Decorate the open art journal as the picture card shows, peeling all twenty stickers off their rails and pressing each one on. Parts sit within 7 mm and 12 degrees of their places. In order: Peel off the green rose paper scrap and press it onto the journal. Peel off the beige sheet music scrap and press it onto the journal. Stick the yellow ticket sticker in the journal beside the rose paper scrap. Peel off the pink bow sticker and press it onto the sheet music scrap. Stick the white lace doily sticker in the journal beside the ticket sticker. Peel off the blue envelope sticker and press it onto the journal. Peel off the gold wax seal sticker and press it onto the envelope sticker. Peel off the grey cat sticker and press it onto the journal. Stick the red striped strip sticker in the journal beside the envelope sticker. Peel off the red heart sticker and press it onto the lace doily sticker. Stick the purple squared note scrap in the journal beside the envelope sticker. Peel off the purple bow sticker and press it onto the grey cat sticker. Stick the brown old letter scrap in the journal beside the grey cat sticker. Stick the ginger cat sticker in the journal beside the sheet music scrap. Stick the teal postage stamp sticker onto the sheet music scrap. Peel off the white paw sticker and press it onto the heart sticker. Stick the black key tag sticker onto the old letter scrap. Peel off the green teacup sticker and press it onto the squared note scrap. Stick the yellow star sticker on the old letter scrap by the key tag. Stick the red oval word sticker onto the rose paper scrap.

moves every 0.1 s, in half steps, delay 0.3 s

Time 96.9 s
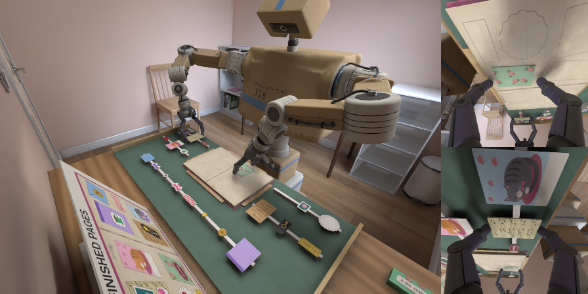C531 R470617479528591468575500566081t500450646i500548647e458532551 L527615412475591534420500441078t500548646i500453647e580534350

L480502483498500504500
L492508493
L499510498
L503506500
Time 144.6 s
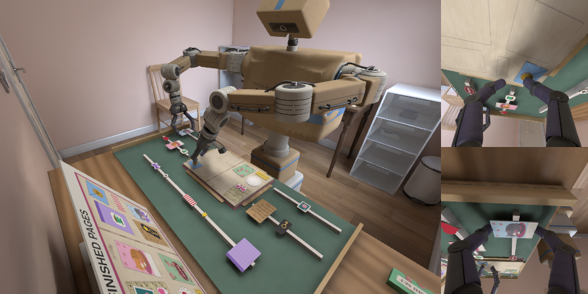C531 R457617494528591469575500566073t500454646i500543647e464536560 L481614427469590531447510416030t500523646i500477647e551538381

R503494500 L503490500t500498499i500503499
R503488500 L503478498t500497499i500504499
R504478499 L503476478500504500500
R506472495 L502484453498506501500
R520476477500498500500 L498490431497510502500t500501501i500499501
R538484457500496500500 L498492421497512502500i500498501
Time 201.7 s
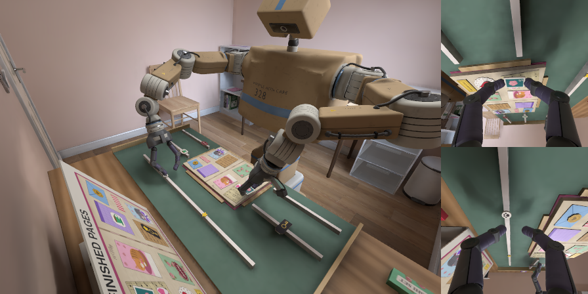C531 R455611402529590469575499566026t500478646i500521646e464530473 L525611377475591535420501441032t500525646i500476646e597532343

R502520503 L491518504
L501512502
R505502504
hold
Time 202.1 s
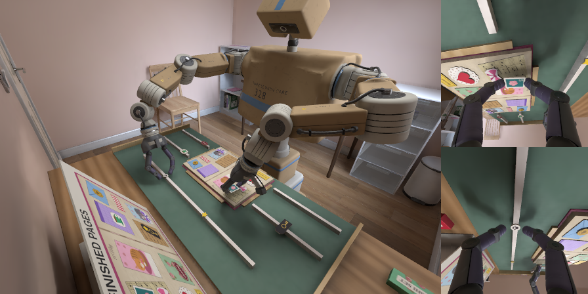C531 R451616402528591468575500567028t500477646i500522647e467535470 L515613380476591534419500442032t500524646i500476646e584533348

hold
hold
hold
hold
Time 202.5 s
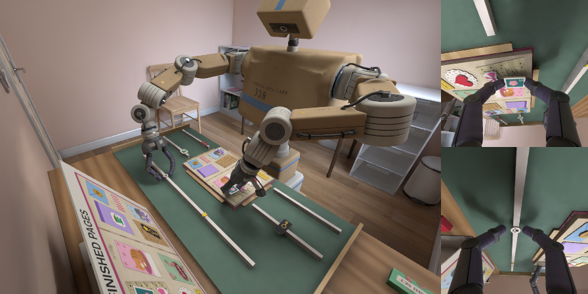C531 R451617402528591468575500566028t500477646i500522647e467536469 L515614380475591534419500442031t500524646i500476646e584534348

R506496505
hold
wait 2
Rt500505500i500495500 Lt500499500i500502500
Lt500499500i500501500
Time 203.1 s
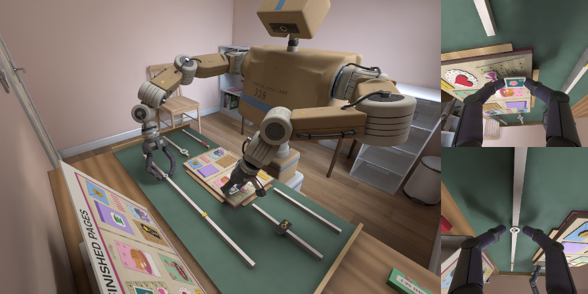C531 R452617402528591468575500566028t500477646i500522647e467536470 L515614380475591534419500442031t500524645i500476646e584534348

Ri500495500 Lt500502500i500498500
Rt500505500i500495500 Lt500504500i500495500
Rt500502500i500496499 Lt500504500
R504498505t500502499 Lt500503500
Rt500502499i500495498 Lt500502500i500498500
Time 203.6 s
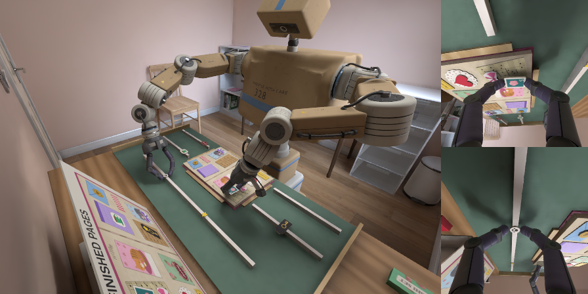C531 R452617402528591468575500566018t500483646i500517647e467536470 L515614380475591534419500442034t500526646i500475646e584534348

hold
L505496504502500499500
Ri500496499 L512492509502500496500t500501500
R504496505 L521490514504500492500
L528494521506500491500
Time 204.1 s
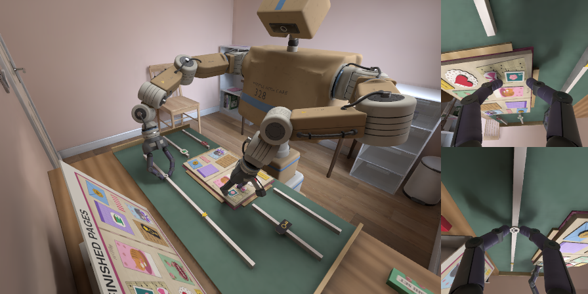C531 R452617402528591468575500566015t500484645i500516646e467536470 L515614380475591534419500442041t500529646i500471646e584534348

L530500523507500490500
L519506516
L506506505
hold
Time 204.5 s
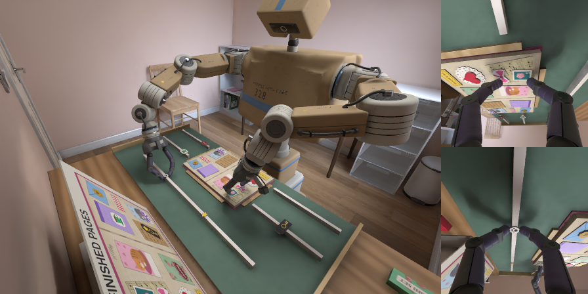C531 R452617402528591468575500566015t500484646i500516647e466535470 L519613383480591537419506442042t500530646i500471646e585534347

hold
R504494505 L501486502t500506501i500494500
R504488505 L504474499t500513501i500489500
R502478503 L512474489
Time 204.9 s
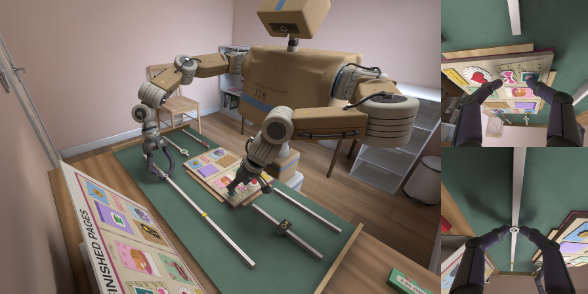C531 R452617402528591468575500566015t500484646i500516647e466535470 L520614384481590539419508442042t500530645i500471646e585534347

R508472504 L524486475498498501500t500506500
R534476502 L532492463
R563484500 L536494455498496504500
R590490497 L540494453t500499500
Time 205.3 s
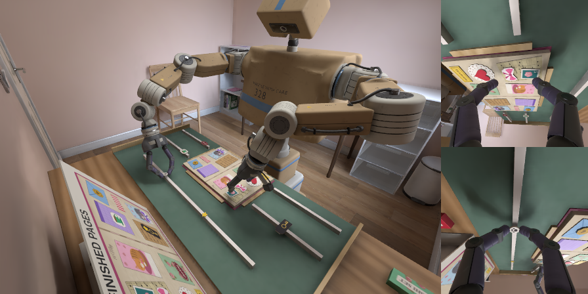C531 R452614402528591468575500566015t500484646i500515647e466533471 L522610381481591538419508441063t500542646i500461646e588532346

R603490497e490488517 L540494453498496501500
R609490495 L540494453498496501500e540490487
R609490495 L538496454497496502500
R609492495 L538498454497496502500
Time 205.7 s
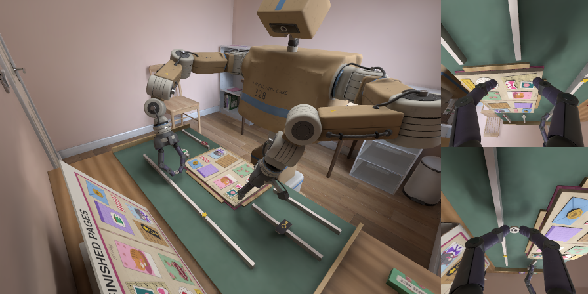C531 R468612401527591468575501566015t500484646i500515647e462530476 L530610371478590537421506439063t500541646i500460646e598532342

R608496497 L538500454497496502500
R606496495 L538500454
R608496494 L538500454498496501500
R606496495 L536502455497496502500
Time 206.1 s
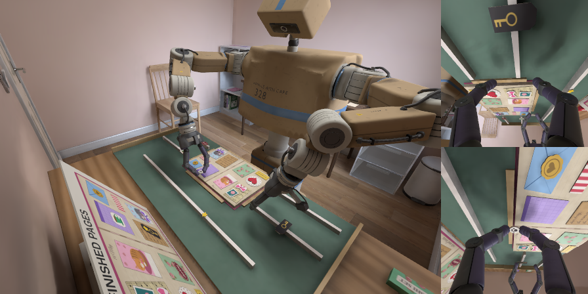C531 R488611400527591468575501566015t500484646i500515647e463529476 L537610362476591535422503437063t500541646i500460646e606530341

R608498497 L536502455497496502500
R609498495500500497500 L533502460498496501500
R605500496 L526504468498496501500
R595500496 L517516482
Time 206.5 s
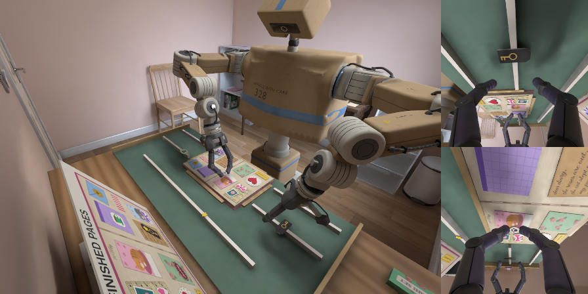C531 R510610399527591468575501566015t500484646i500515647e467530469 L545610352473591533424501435063t500541646i500460646e614531340

R576502498 L506526495
R546510501 L500528503
R517516502 L498518504
R502512503 L498508504
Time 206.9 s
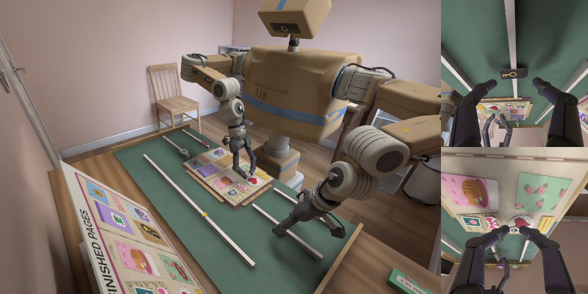C531 R531611397528591469575500566015t500484646i500515647e476532461 L550613346472591532425500434063t500541646i500460646e619532340

R500504503
L502498503
hold
hold
